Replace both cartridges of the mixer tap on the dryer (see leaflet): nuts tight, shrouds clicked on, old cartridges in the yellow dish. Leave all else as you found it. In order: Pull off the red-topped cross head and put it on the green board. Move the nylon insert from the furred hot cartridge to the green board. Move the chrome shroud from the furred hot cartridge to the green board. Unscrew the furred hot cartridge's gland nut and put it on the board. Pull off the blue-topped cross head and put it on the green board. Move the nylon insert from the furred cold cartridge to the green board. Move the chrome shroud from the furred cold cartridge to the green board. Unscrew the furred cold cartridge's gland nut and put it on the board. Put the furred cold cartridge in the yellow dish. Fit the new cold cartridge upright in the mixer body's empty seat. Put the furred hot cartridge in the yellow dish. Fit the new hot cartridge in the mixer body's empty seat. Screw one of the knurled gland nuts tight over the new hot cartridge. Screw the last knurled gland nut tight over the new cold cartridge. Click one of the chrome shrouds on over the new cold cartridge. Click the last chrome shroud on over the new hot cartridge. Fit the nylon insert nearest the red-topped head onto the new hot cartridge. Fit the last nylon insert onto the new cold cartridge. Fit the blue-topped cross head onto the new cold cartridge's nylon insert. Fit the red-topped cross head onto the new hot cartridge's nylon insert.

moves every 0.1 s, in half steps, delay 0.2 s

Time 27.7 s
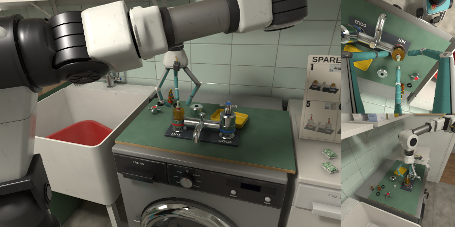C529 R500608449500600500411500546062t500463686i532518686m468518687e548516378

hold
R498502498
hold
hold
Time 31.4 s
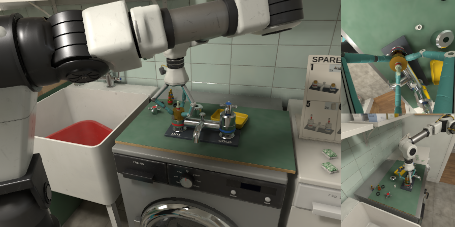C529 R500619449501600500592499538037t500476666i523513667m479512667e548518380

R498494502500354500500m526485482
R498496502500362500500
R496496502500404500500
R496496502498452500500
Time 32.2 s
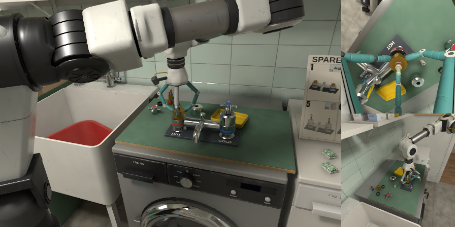C529 R500619449500600500508500600037t500476666i523513667m479513667e548517380

hold
R496496500498504500500t500516492i478489488m520487487
R496496500498510500500t500506497i492496497m508495496
R496496502498524500500t500499500i500500501m500500501
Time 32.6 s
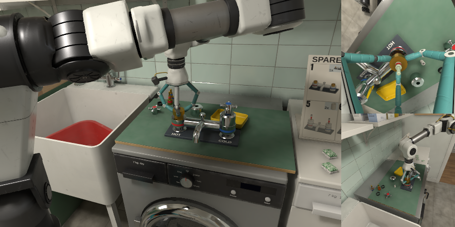C529 R500619449500600501508499600037t500476666i523513667m479513667e548518379

R496496500500542500500t500499500i501501500m499501500
R496496500500578500500t500499500i502501500m498502500
R496496500500612500500t500499500i502501500m498501500
R496498500500636500500t500496505i503502503m495503502
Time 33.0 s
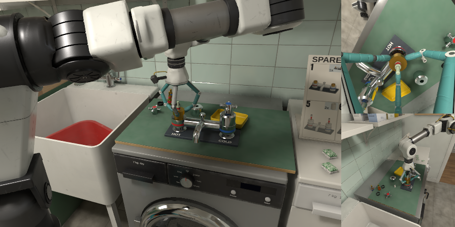C529 R500619449500600500532500595041t500473667i524513668m478514668e548518380

R496498498500644500500t500496507m495502503
R498498496500646500500t500496505
R498496496500646500500t500500499m499500501e500504498
R498496498500646500500
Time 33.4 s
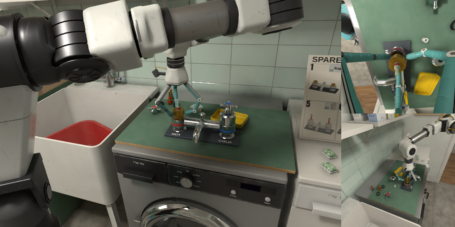C529 R500619449500600500592500538051t500468673i527515671m473516670e548517380

R498498498500646500500
R498498498500646500500
R498498498502646500500
R498496498502644500500
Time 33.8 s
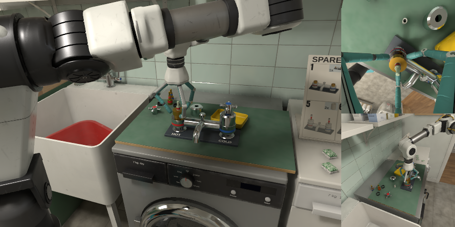C529 R500619449500600500587500452050t500469670i527515671m473516671e548518380

R498498496500644500500e500502498
R498496498500646500500
R498498498500646500500
R498498498500646500500
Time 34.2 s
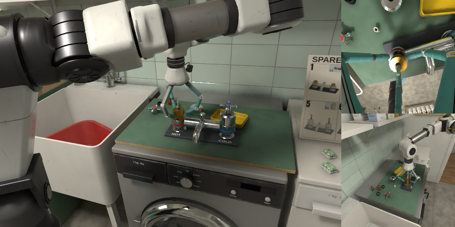C529 R500619449500600500517500401050t500469670i527515671m473516671e548518380

R498498498500646500500
R498496498500646500500
R498496498500646500500e500504498
R498496498500646500500
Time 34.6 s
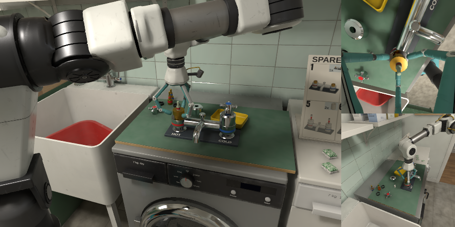C529 R500619449500600500433500426050t500469670i527515671m473516671e548517380

R498498498500644500500
R498498496500644500500
R498498498500638500500
R498498498500596500500
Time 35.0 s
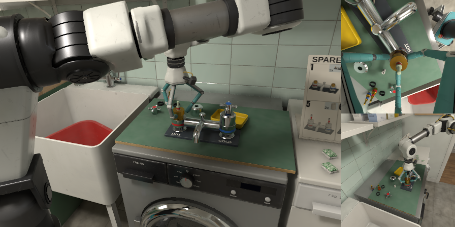C529 R500619449500600500400500505050t500469670i527515671m473516671e548518380

R498498498500548500500
hold
hold
hold
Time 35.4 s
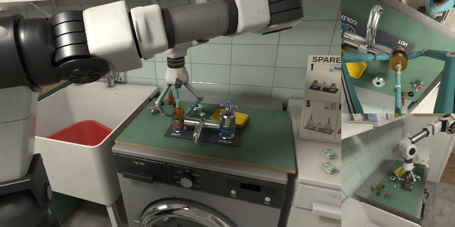C529 R500619449500600500411500546050t500469670i527515671m473516671e548517380

R498496498500498500500t500502497i498499497m502498497
R496496498500496500500t500505497i496498497m504497497
R496496498500494500500
R496498498502488500500t500504499i497498499m503498499
R498498498502480500500t500500499i499500500m505498500
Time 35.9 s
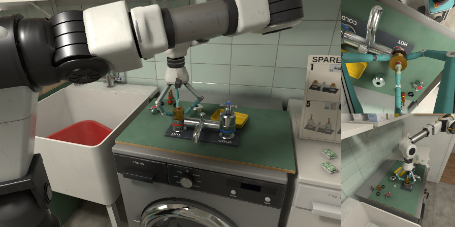C529 R500619449500600500410500544043t500473668i525514668m476513668e548517380

R498498498500464500500m505498500
R498496498500428500500t500501500i499499499m501500500e500506498
R498498496500390500500t500504499i495497498m503499498
R498496496500366500500t500507497i492495496m506497496
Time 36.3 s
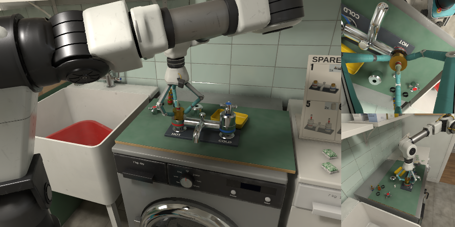C529 R500619449500600500403500523041t500472667i524514668m479512668e548517380

R498496496500356498500t500509496i490494495m509495495
R498496498500354498500t500507497i492494496
R498496498500354500500
R498496498500354500500
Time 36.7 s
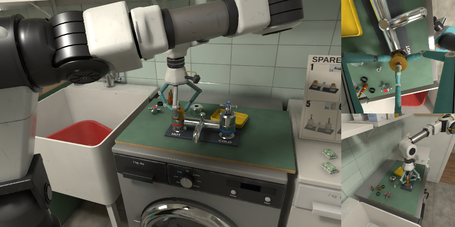C529 R500619449500600500418500442038t500475667i522514667m479512667e548518380

R500496498502354500500e500502494
R500496498502354500500
R500496498500354500500
R500496500500354500500
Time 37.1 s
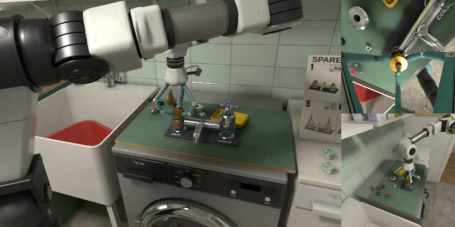C529 R499619449500600500494500400038t500475667i522514667m478512667e548518380

R500496500500354500500
R500496500500354500500
R500496500500354500500
R498496500500354500500e502502496
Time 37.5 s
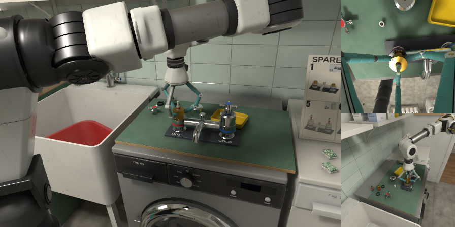C529 R500619449500600500575500433038t500475667i522514667m478512667e548517380

R498496500500354500500
R498496500500354500500
R498496500500354500500
R498496500500354500500
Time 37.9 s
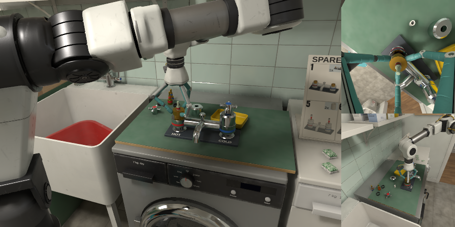C529 R500619449501600500599499517038t500475667i522514667m478512667e548518380

R498496500500354500500
R498496500500354500500t500507497m510497496e500504498
R498496500500364500500
R496496500500404500500
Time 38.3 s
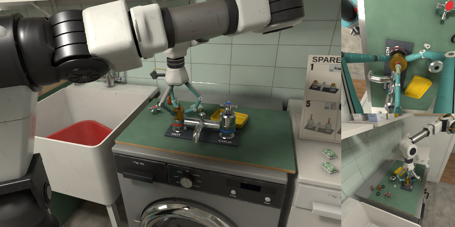C529 R500619449500600500548499588038t500475667i522514667m478512667e548517380

hold
R496496500
hold
hold
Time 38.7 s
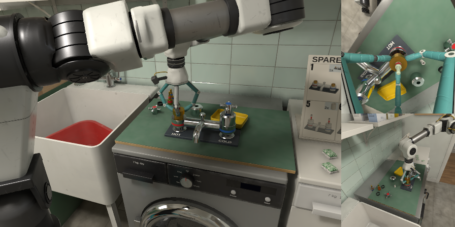C529 R500619449500600501508499600038t500475667i522514667m479512667e548517379

R496496500500504500500t500505497i494496497m507497497
R496496500500510500500t500502499i498499499m502499499
R496496500500522500500t500499500i501500500m499500500
R496496500500540500500t500499500i501501500m499501500
R496496498500578500500t500499500i501501500m498501500
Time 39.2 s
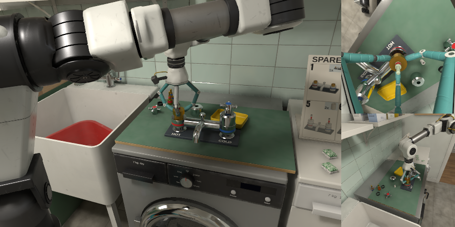C529 R500618449500600501513499599040t500473667i523514667m478512667e548517379

R498496498498614500500t500498500i502502500m498501500
R498498498500636500500t500497505i503502503m497502500
R498498498500644500500t500497506m497501500e500504498
R498498498500644500500t500499502i502501502m497502502
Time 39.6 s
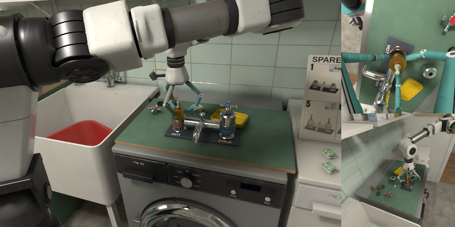C529 R500618449500600500567500575045t500470668i525515668m475514668e548517380

R498496496500646500500t500500499
R498496496500646500500i501500500m499501502
R498498498500646500500m500500501
R498498498500646500500i500499500
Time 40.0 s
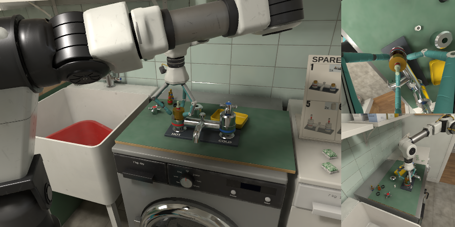C529 R500618449500600500600500494050t500469670i527516670m472516670e548518380

R498498498502646500500e502504494
R498498498502646500500
R496496498500644500500
R498498498500644500500
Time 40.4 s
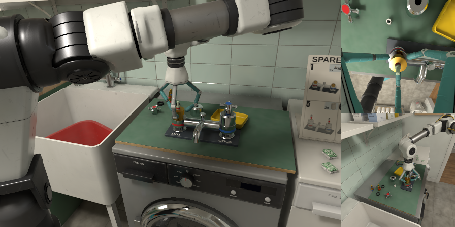C529 R500618449500600500558500418050t500469670i527516670m473516670e548518379

R498498498500646500500
R498498498500646500500
R498496496500646500500
R498496498500646500500
